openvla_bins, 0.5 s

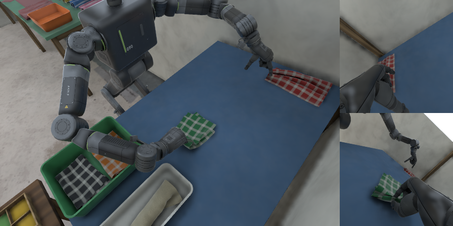R 40 115 806, 37 30 88, 56 -83 5, 0, tips 15 38 123, 17 57 124, 6 45 64, -10 42 57, -22 41 53. L 426 -203 899, 12 61 79, -84 -36 40, 69, tips 15 11 123, 15 -104 124, 7 -43 74, -10 -40 66, -22 -39 60. Base. Camera 740, -12 -61 -79

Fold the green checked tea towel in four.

126 131 128 128 129 128 0 128 128 128 128 128 128 128 128 128 128 128 128 128 128 128 128 128 128 128 128 128 184 128 128 128 128 128 128 128 128 128 128 128 128 128 128 128 128 128 128
